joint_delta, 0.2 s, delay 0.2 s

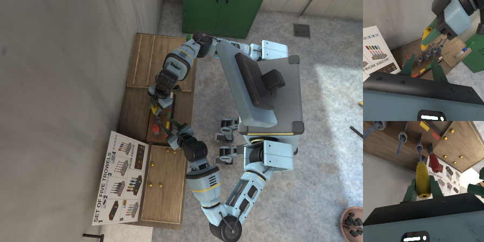R joints 125 5 -74 73 85 -86 23, 571 74 319, 30 30 -91, -72 69 -1, 31. L joints 127 64 -80 129 -97 50 29, 493 151 344, 60 -60 -53, -70 -71 1, 42. Torso joints 423. Base. Camera 425 428 1282, 1 -31 -95, -99 -11 2

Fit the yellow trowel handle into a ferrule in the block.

R492503497508494506503470 B500500500
